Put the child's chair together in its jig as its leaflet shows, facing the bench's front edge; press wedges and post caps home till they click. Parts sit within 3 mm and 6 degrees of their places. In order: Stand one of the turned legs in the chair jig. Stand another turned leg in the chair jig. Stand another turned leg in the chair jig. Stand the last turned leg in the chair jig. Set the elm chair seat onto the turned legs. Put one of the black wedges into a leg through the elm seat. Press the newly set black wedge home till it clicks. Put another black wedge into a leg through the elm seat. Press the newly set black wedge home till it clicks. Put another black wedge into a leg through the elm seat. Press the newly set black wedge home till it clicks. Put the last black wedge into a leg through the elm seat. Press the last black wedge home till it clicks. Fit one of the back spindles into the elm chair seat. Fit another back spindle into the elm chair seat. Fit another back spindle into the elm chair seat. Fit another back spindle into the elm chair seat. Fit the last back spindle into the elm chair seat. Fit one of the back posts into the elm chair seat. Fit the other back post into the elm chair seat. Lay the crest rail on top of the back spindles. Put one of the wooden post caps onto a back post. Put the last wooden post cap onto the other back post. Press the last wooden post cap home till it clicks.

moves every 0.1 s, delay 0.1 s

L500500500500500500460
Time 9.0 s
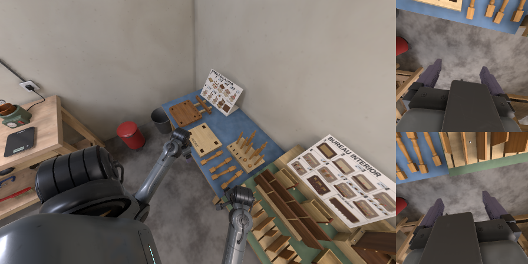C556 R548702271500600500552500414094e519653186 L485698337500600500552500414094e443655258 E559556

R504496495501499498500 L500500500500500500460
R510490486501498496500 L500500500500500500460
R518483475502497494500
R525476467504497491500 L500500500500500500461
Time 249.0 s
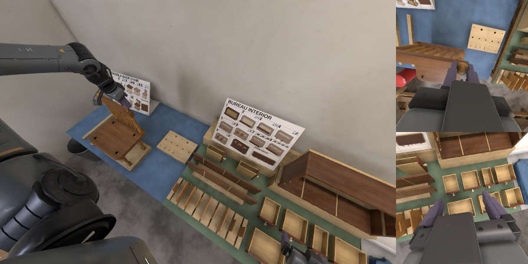C557 R595656231545580540581483444094e514654152 L411636378509598515586500449025e383532304 E546557

L495503490
L497502492
hold
hold
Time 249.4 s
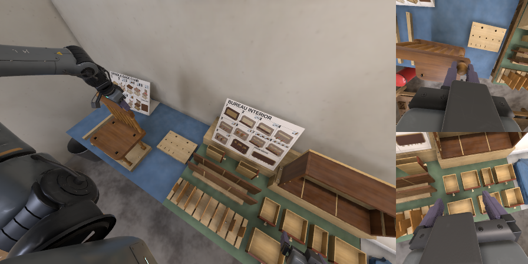C557 R595657231545580540581483444094e514654152 L410638375509598515586500449025e383531302 E546557

hold
hold
L500501500
L500502500
L500504500
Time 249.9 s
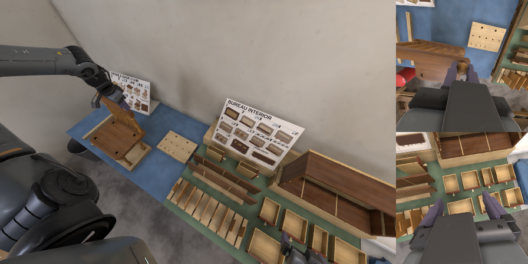C557 R595657231545580540581483444094e514654152 L410638375509598515586500449025e383531302 E546557

L500505500
L500506500
L500506501
L500505500
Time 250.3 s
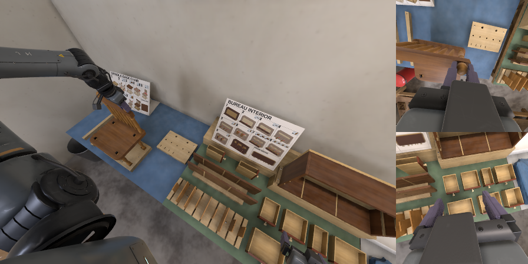C557 R595657231545580540581483444094e514654152 L410640375509598515586500449025e383532303 E546557

L500505500
L500504500
hold
L500503499
hold
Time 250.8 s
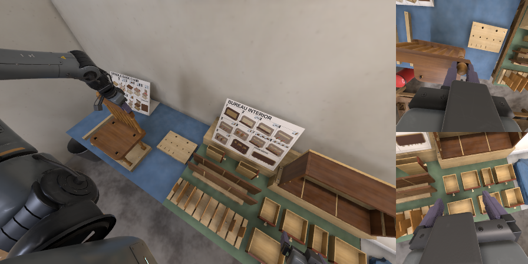C557 R595657231545580540581483444094e515654152 L410641375509598515586500449025e383533303 E546557

hold
L500500500
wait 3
L500500499500500500511
hold
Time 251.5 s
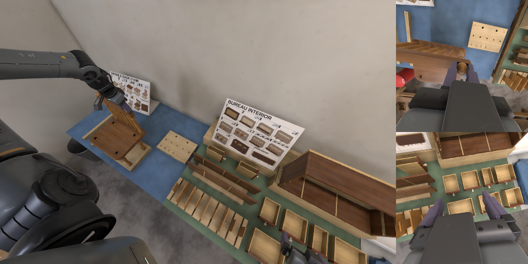C557 R595657231545580540581483444094e514654152 L410641375509598515586500449025e383533303 E546557

hold
hold
hold
hold
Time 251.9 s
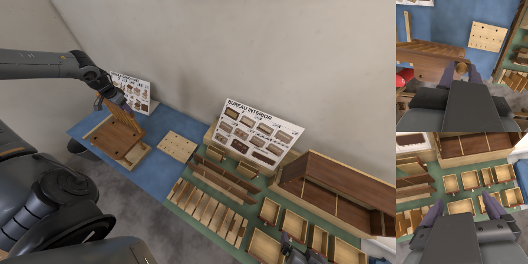C557 R595657231545580540581483444094e514654152 L410641375509598515586500449036e383533303 E546557

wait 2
L500488500
L501478499
L509482494
L516493488
